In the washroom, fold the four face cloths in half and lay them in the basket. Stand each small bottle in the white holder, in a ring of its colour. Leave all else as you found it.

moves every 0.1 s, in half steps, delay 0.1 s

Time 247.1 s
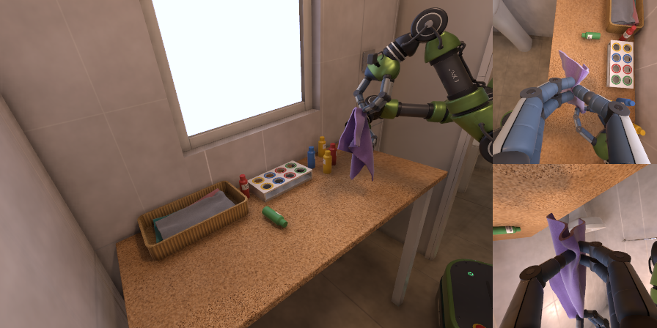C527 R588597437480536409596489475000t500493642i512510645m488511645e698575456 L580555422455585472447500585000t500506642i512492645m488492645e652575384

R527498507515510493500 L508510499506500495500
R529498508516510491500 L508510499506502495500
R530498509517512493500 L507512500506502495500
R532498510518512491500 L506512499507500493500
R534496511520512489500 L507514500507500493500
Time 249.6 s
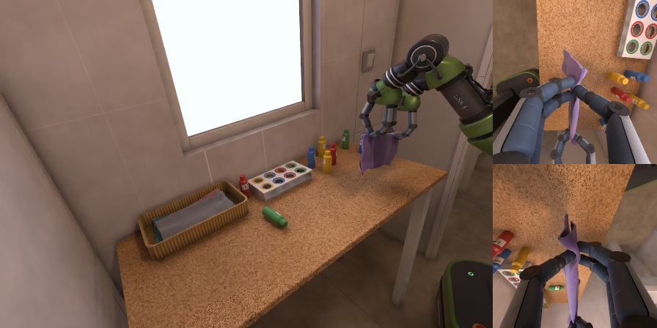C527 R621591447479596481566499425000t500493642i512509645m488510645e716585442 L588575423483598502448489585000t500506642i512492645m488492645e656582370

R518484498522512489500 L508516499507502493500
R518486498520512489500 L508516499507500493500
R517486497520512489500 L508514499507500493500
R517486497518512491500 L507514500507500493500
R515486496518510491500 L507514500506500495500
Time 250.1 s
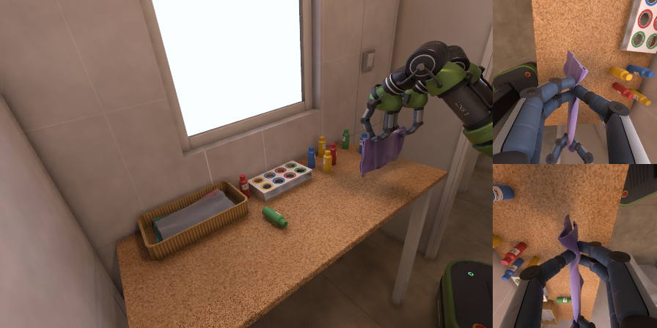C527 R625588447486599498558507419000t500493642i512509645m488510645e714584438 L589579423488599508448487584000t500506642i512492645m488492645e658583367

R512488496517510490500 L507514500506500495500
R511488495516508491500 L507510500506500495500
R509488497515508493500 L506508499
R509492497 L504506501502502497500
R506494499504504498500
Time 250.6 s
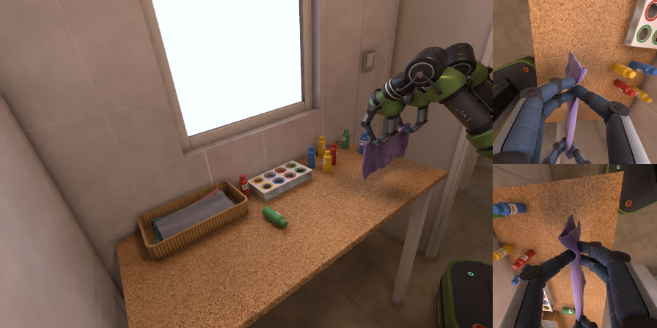C527 R627586447492599511553513416000t500493642i512509645m488510645e711583435 L590582423492599512447486584000t500506642i512492645m488492645e659584365

hold
hold
hold
R503500500
hold
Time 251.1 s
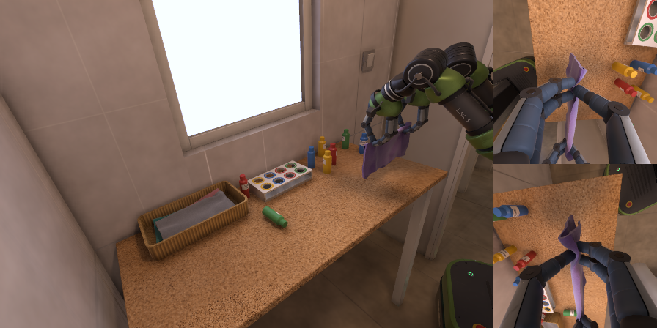C527 R627585447493599512552514416000t500493642i512509645m488510645e710583435 L590582423493599512448486584000t500506642i512492645m488492645e659584365

R504502501
hold
hold
hold
hold
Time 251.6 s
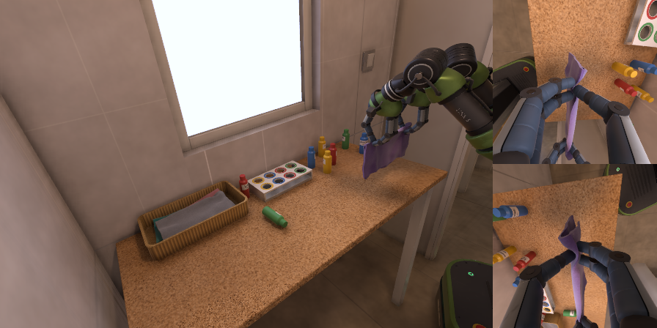C527 R628586447493599512552514416000t500493642i512509645m488510645e710583435 L590582423493599512448486584000t500506642i512492645m488492645e659584365

hold
hold
hold
hold
hold
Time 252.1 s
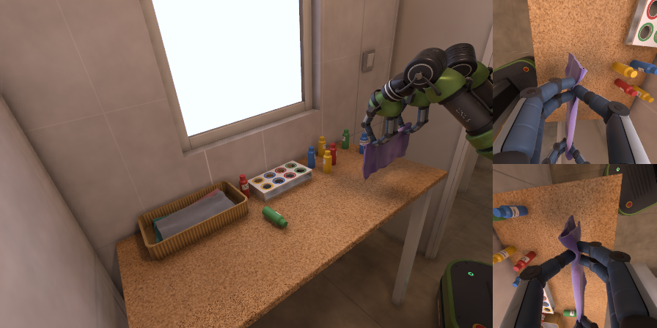C527 R628586447493599512552514416000t500493642i512509645m488510645e710583435 L590582423493599512448486584000t500506642i512492645m488492645e659584365

hold
hold
B501503500
B505511500
B510523500
B516535501
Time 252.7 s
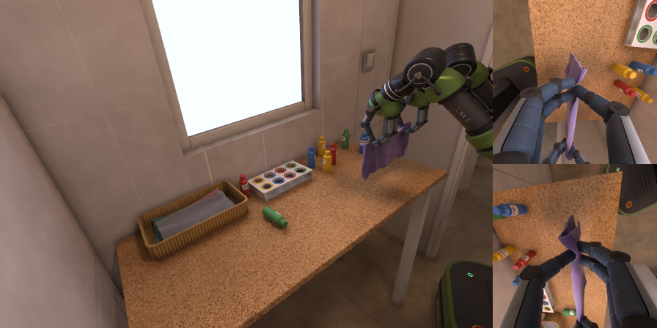C527 R625585445492599511552513416000t500493642i512509645m488510645e706583432 L588581421492599511448486584000t500506642i512492645m488492645e655584363

B520545501
B523552501
B525557501
B527559501
B527559500
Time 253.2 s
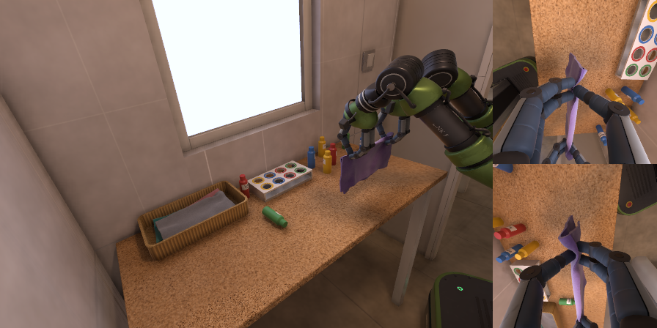C527 R601586429493599511553514416000t500493642i512509645m488510645e687583419 L564582405493599512447486584000t500506642i512492645m488492645e636584349

L503498500 B526557500
B523554501
B520547501
B517538501
B513527501
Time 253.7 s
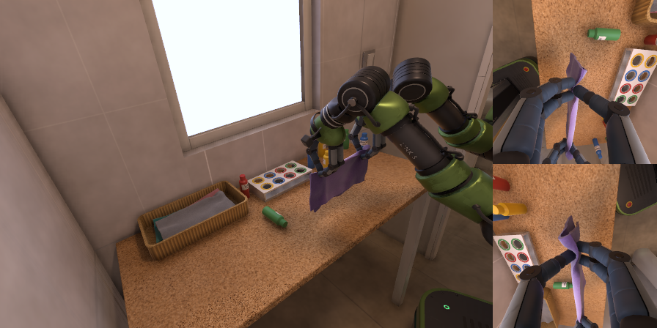C527 R573586410493599512553514416000t500493642i512509645m488510645e657583399 L536582386493599512447486584000t500506642i512492645m488492645e606584329

B507516500
B504507500
B507506500
B516513500
B526522500
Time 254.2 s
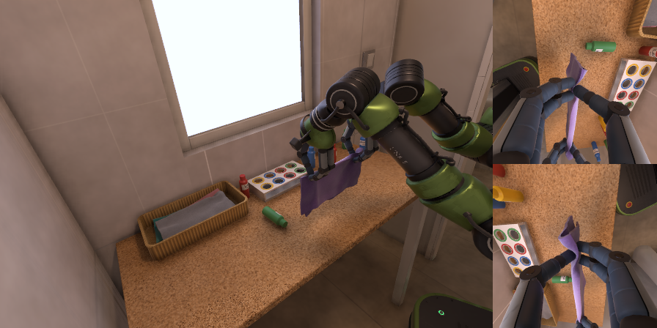C527 R569585408492599511553514416000t500493642i512509645m488510645e652583397 L532581384492599512447486584000t500506642i512492645m488492645e601584327

B535529500
B541535500
B546539500
R503498500 B549542500
B550542500
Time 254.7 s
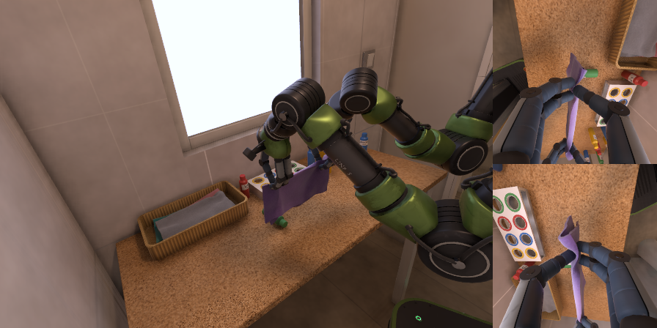C527 R541586404493599511553513416000t500493642i512509645m488510645e627583393 L503582380493599512447486584000t500506642i512492645m488492645e576584323

B549541500
B546538500
B541534500
B534529500
B525522500
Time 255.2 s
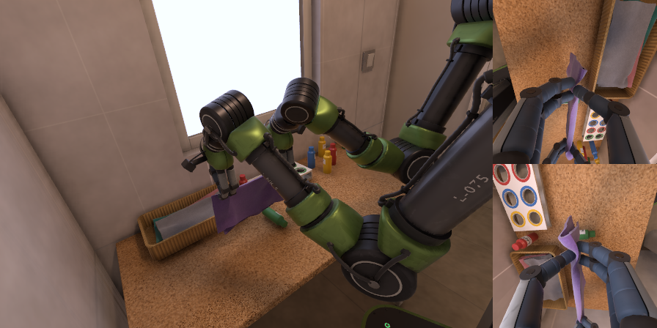C527 R509586399493599512553513416000t500493642i512509645m488510645e595583389 L472582375493599512447486584000t500506642i512492645m488492645e544584319

B516514500
hold
hold
hold
hold
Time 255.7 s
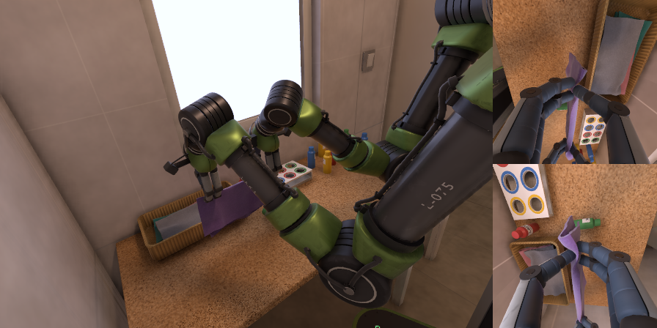C527 R503585398493599512553514416000t500493642i512509645m488510645e585583387 L466582374493599512447486584000t500506642i512492645m488492645e535584317

hold
hold
hold
hold
hold
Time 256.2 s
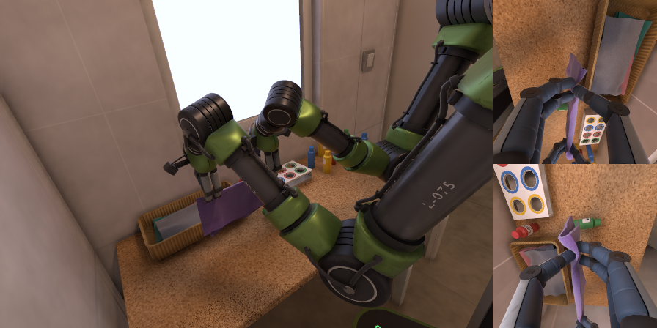C527 R502586398493599512553513416000t500493642i512509645m488510645e585583387 L465582374493599512447486584000t500506642i512492645m488492645e534584317

hold
hold
hold
hold
hold
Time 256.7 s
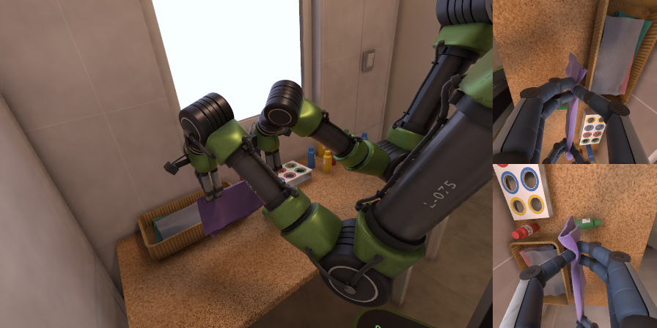C527 R502586398493599511553514416000t500493642i512509645m488510645e585583387 L465582374493599512447486584000t500506642i512492645m488492645e534584317

hold
hold
hold
hold
hold
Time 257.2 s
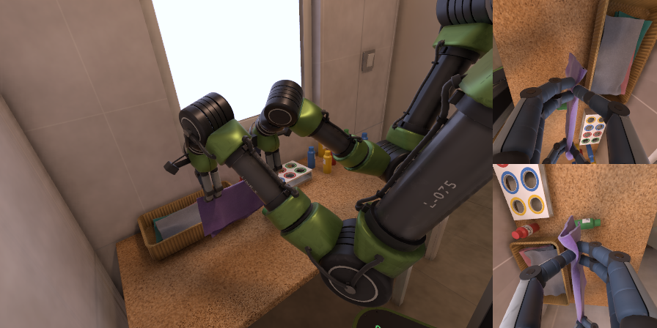C527 R502586398493599511553514416000t500493642i512509645m488510645e585583387 L465582374493599512447486584000t500506642i512492645m488492645e534584317

hold
hold
hold
hold
hold
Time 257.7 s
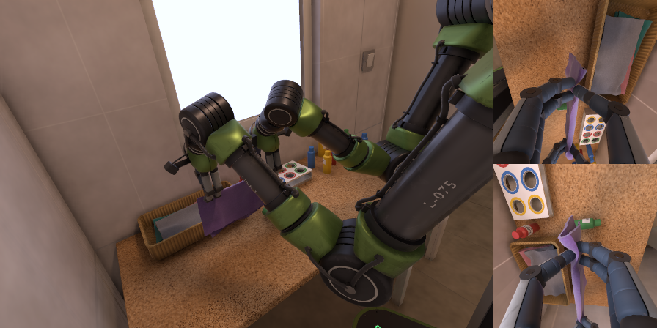C527 R502586398493599511553514416000t500493642i512509645m488510645e585583387 L465582374493599512447486584000t500506642i512492645m488492645e534584317

hold
hold
R496498495 L496498495
R487498491 L487498491
R480500486498500499500 L480500486498500499500
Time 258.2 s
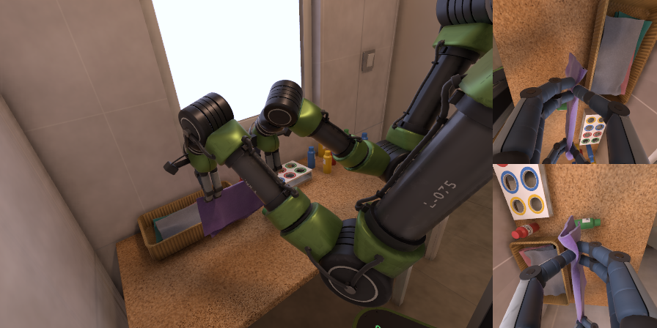C527 R502586398493599511553514416000t500493642i512509645m488510645e585583387 L465582374493599512447486584000t500506642i512492645m488492645e534584317

R478500487 L476500486
R477502484 L476500486
R476500486498500499500 L476502486498500499500
R476502486 L476502486497500500500
R476502486497500500500 L475502487497500500500
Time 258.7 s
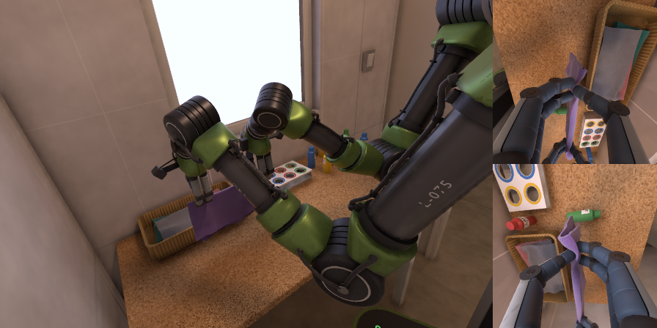C527 R496586395494599511553512416000t500493642i512509645m488510645e581581386 L459582371494599511447488584000t500506642i512492645m488492645e531583317

R474504484497500500500 L473504486497500500500
R471504485 L470504487498500499500
R471504485498500499500 L470506487497500498500
R471504485497502498500 L470506487
R473506486 L472506488
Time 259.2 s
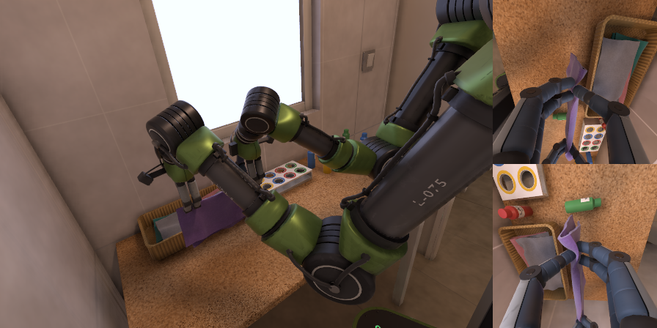C527 R490587391495599509553511416000t500493642i512509645m488510645e576578384 L453584368495600509447490584000t500506642i512492645m488492645e527582317

R470506487496500499500 L472508488496500499500
R468510487496500499500 L469510488494500498500
R465512488492500497500 L465514488492500497500
R464516489492500497500 L461516490493500495500
R463520494491500496500 L461520493493500495500
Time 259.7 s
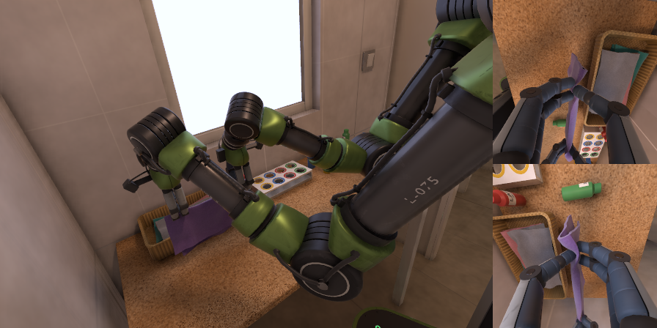C527 R482590388497600505553506415000t500493642i512509645m488510645e570575383 L445587365497600505447494585000t500506642i512492645m488492645e523579317

R468520500492500497500 L468520500492500497500
R475518507493500495500 L477520506492500497500
R481514516 L481516516
R484512523 L483512525
R484512530 L483512532
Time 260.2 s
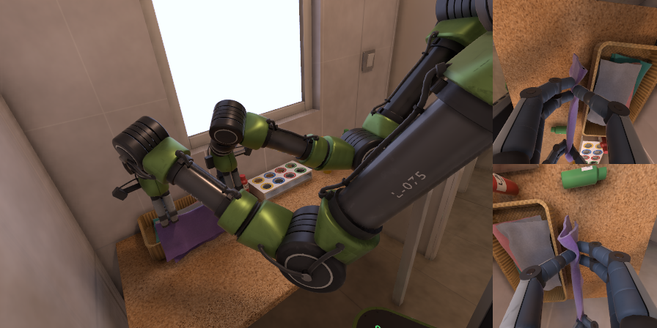C527 R476594389500600501553500415000t500494642i512509645m488510645e565571384 L438591366500600500447500585000t500506642i512492645m488492645e518576319

R482512533499500502500 L479510537
R482512536 L478510538
R482510536 L478512538
R483512535 L481514538
R483514532 L483516535
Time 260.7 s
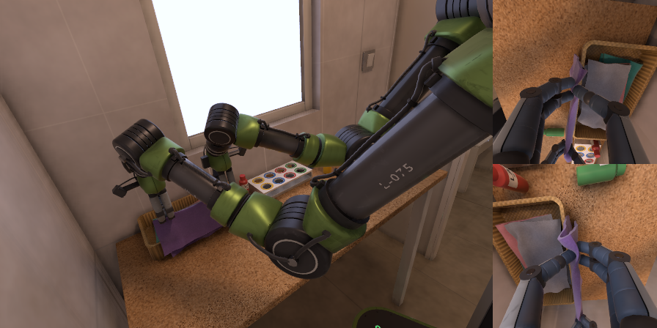C527 R471597396500600500553500415000t500494642i512509645m488510645e562569387 L433594374500600500447500585000t500506642i512492645m488492645e514573323

R484516530 L484516533
R485518529 L484520530
R485520529 L484522530
R487520530 L484522530
R488518528 L484522530
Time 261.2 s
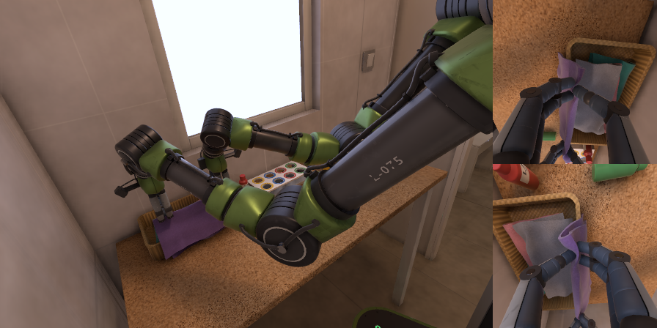C527 R467601403500600500553500415000t500494642i512509645m488510645e560568390 L429599381500600500447500585000t500506642i512492645m488492645e511570326

R487520525502500501500 L485522529502500501500
R488520524503500502500 L486522527503500502500
R488522524 L487524525
R490522525503500502500 L487524525503500502500
R488520524503500502500 L487524525504500505500
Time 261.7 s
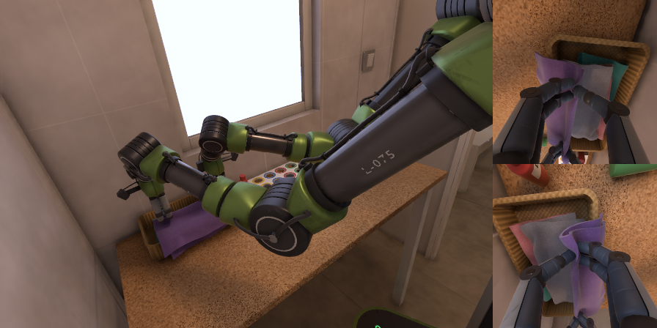C527 R464606408500600501553501415000t500494642i512509645m488510645e559566392 L425605387500600501447499585000t500506642i512492645m488492645e509567329

R490520522505500503500 L487522525504500505500
R490520522507500505500 L488522524507500505500
R491518520507500505500 L488520524507500505500
R491518520507500505500 L490522522507500505500
R491516520505500506500 L490520522507500505500
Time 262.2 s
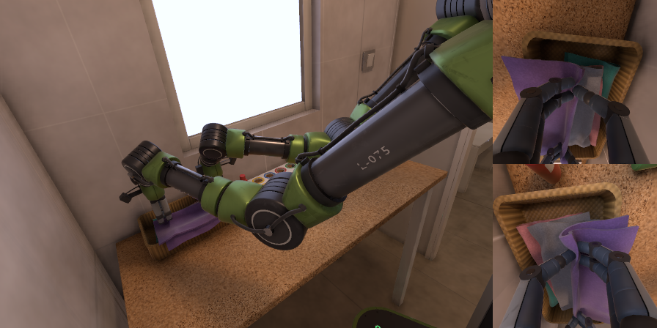C527 R461611413497600505553506415000t500493642i512509645m488510645e558566393 L422610392497600505447494585000t500506642i512492645m488492645e508566331

R490514522508500506500 L490516522508500506500
R490512522508500506500 L490512522508500506500
R490508522508500506500 L490512522508500506500
R491508520508500506500 L488510521508500506500
R491506520508500506500 L489508519510500507500
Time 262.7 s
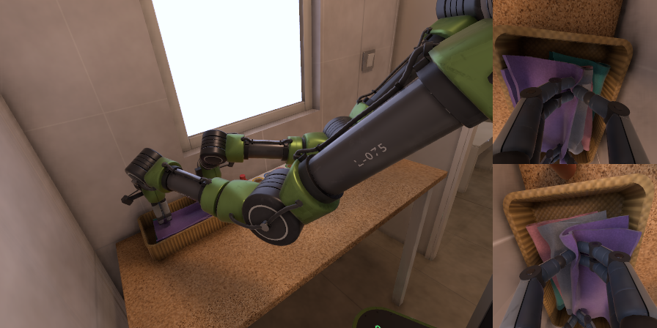C527 R457614418493599511552513416000t500493642i512509645m488510645e557565394 L418614398493599511448487584000t500506642i512492645m488492645e506564332

R491506520508500506500 L491506520510500507500
R491504520508500506500 L492504519508500506500
L495502514
hold
hold
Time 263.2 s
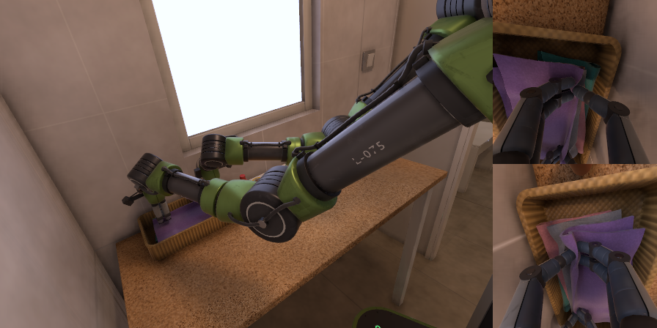C527 R455615422490598516552519417000t500493642i512509645m488510645e557565395 L416615401490598516448481583000t500506642i512492645m488492645e506563333

L503498500
hold
hold
hold
R503498502
R503496502
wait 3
Rt500510496
Rt500505498i500495498m500494498 L503498500t500496498i500505498m500505498
Rt500497501i500502500m500501500 Lt500504502i500498501m500498501
Rt500490503i500506502m500505502 Lt500510504i500493502m500493502
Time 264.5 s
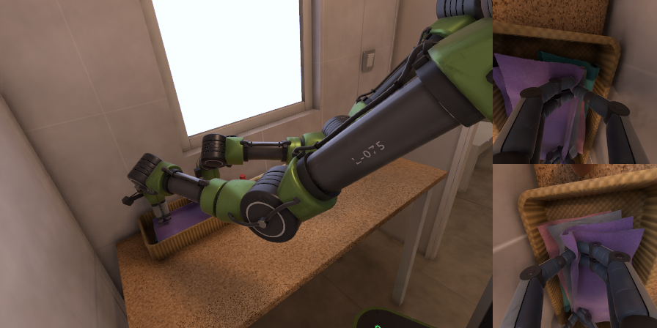C527 R455615422490598516552519417000t500493642i512509645m488510645e557565395 L416615401490598516448481583000t500506642i512492645m488492645e506563333

Rt500489503i500506502m500506502 Lt500511504i500492502m500492502
Rt500490503i500506502m500506502 Lt500509502m500492501
Rt500496501i500503500m500503500 Lt500504501i500495501m500495501
Rt500499500 Lt500501500
Rt500498500i500504500m500503500 Lt500503499i500494500m500495500
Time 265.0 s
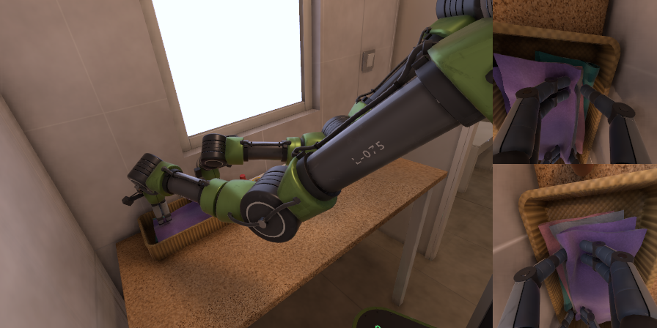C527 R455615422490598516552519417017t500482646i512516647m488516647e557565395 L416615401490598516448481583016t500518646i512485646m488484647e506563333

Ri500505500 L504498498i500494500m500495500
R504498498t500497500i500506501m500505501 L505498496t500503500i500493500m500494500
Rt500496500i500507500m500505500 L506498495t500504500i500492500m500493500
R504496498i500506500 L506496495t500505500i500491500m500491500
R504494498t500495500i500509500m500507500 L506494495t500506500i500491500m500490500
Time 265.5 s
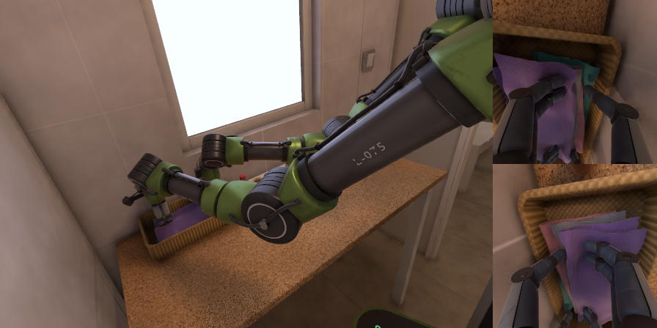C527 R455615422490598516552519417026t500478646i512521646m488520647e557565395 L417615400490598516448481583027t500522645i512477646m488478646e506564332

R504492498i500508500 L505494496i500492500
R505490496m500504500 L505490496i500495501
R505486496 L505486496
R505480496i500500501 L505480496i500500501m500499500
R503474495i500497500 L505474496i500502500m500503500
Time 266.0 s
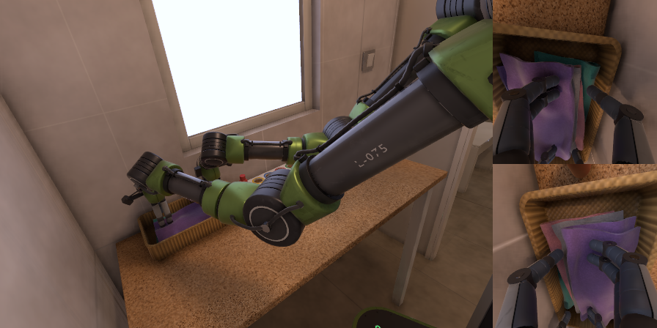C527 R456613421490598516552519417036t500474646i512529646m488525647e557565394 L417613400490598516448481583040t500527645i512469647m488470646e507565332

R506468495i500496500 L506466495i500505500m500504500
R506462495 L507460493m500504500
R509454491 L509454491m500503500
R511450488t500498500i500501500m500501500 L511450488t500501500i500501500m500500501
R513448482i500501500 L513448482m500499500
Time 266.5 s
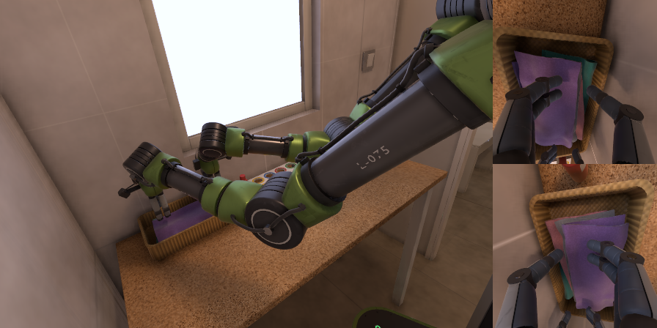C527 R457606420490598516552519417035t500474646i512526646m488526647e557565394 L418606398490598516448481583036t500527645i512474647m488474646e508566331

R517448480t500496500i500503500m500503500 L515448479t500503500i500497500m500497500
R517450480m500503500 L515450479t500503500
R515456481 L515456481
R509472487 L511470488
hold
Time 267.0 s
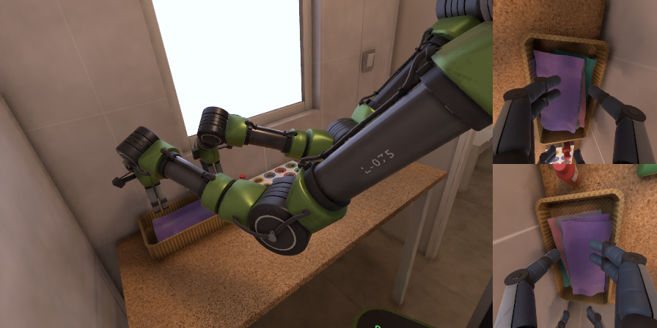C527 R459595415490598516552519417042t500470646i512529647m488529647e558566392 L421596394490598516448481583042t500530645i512471647m488471647e509567329

hold
hold
hold
R504498501
hold
L504496501
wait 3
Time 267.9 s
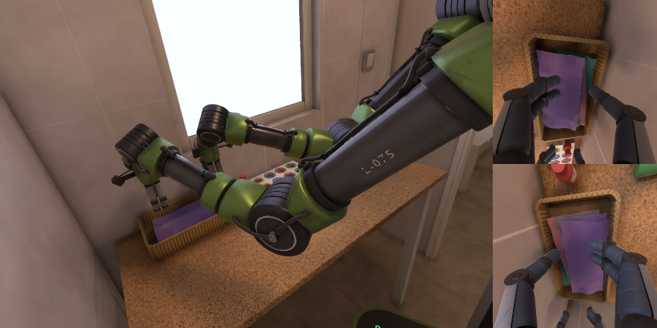C527 R460595415490598516552519417042t500470646i512529647m488529647e558566392 L421595393490598516448481583042t500530645i512471647m488471647e509567329

R510496507500506500500
R518494513497514500500
R525494520496522499500
R527494524494524498500
R529496525492528497500
R531496526492530497500
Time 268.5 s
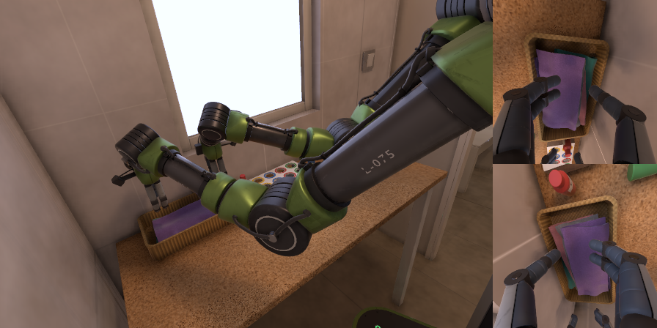C527 R463594418492599515543517411042t500470646i512529647m488529647e558566393 L421595393490598516448481583042t500530645i512471647m488471647e509567329

R534496528492532497500
R535496530492532497500
R535498530492532497500
R535500530492534497500
R534502531493534500500
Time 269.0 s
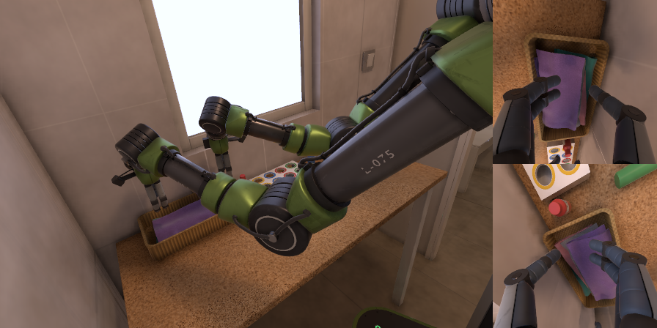C527 R470594424497599510521510403042t500470646i512529647m488529647e558566396 L421595393490598516448481583042t500530645i512471647m488471647e509567329

R534504531493534500500
R534506531493532500500
R534510528493532500500
R531512526493530500500
R529512525493528500500
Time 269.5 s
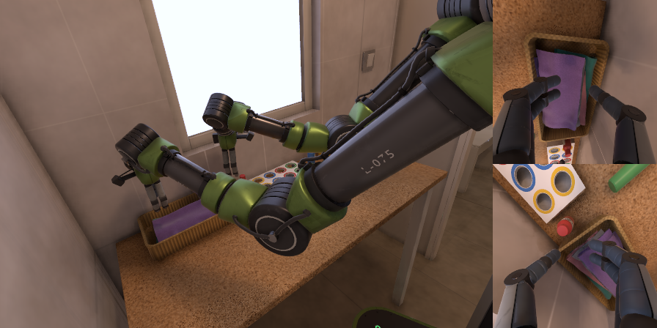C527 R476595430499600505496505400042t500470646i512529647m488529647e559566400 L421595394490598516448481583042t500530645i512471647m488471647e509567329

R527512521494524498500
R523510519496522499500
R516508511
hold
R504500501500502500500
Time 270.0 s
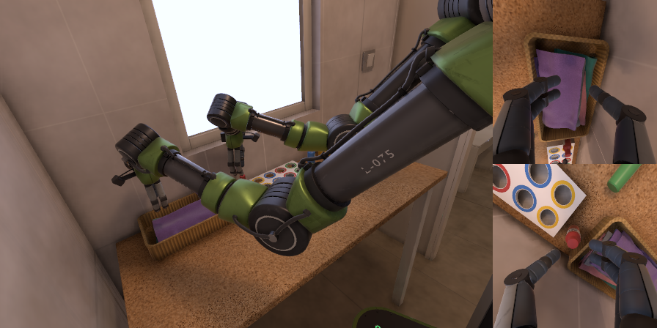C527 R481598435500600501478501402042t500470646i512529647m488529647e560567403 L421595394490598516448481583042t500530645i512471647m488471647e509567329

hold
hold
R502506501t500502500m500499500
R502514504t500503500i500497500m500497500
R504522505t500505499
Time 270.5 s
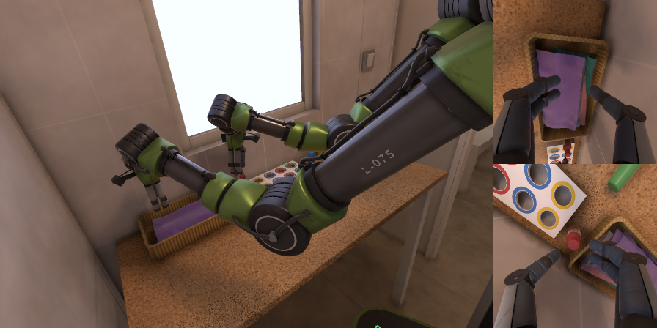C527 R482598435500600501477501403041t500470646i512529647m488529647e560567403 L421595394490598516448481583042t500530645i512471647m488471647e509567329

R505526503497500500500t500504500i500497500m500497500
R503528502t500503499
R502526501t500507498i500495499m500495499
R502524501t500501500i500499500m500499500
R503522500t500504499i500497499m500497499
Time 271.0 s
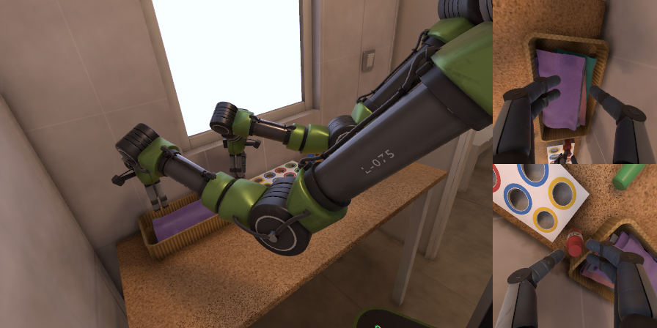C527 R482604435500600500477500403030t500477644i512524646m488524646e561568403 L421595394490598516448481583042t500530645i512471647m488471647e509567329

Rt500499501i500498500m500498500
R503506500t500503500
Rt500507498i500494499m500494499
Rt500501500i500500501m500500501
Rt500503499i500497499m500497499
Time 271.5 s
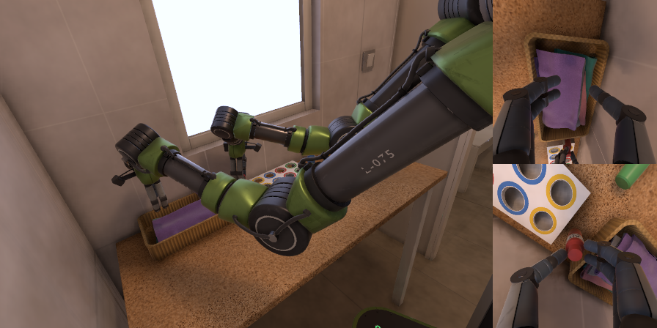C527 R482607435500600500477500403022t500482644i512520646m488520646e562568403 L421595394490598516448481583042t500530645i512471647m488471647e509567329

Rt500498502i500501501m500501501
Rt500503499i500497499m500497499
Rt500498501i500499501m500499501
Rt500502500i500498500m500498500
Rt500500501i500499501
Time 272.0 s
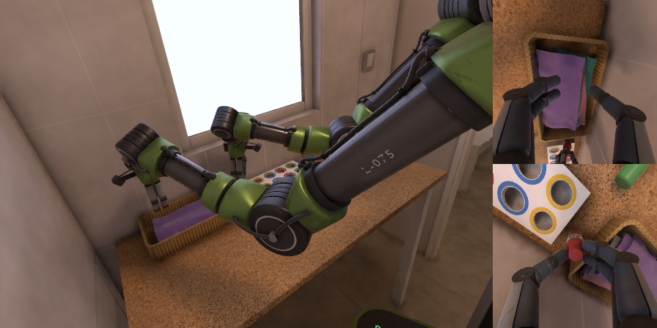C527 R482607435500600500477500403020t500481644i512519646m488519646e562568403 L421595394490598516448481583042t500530645i512471647m488471647e509567329

Rt500501500i500499500
Rt500505498i500495499m500495499
Rt500501500i500499500m500499500
Rt500505499i500496499m500496499
Rt500508497i500493498m500494498
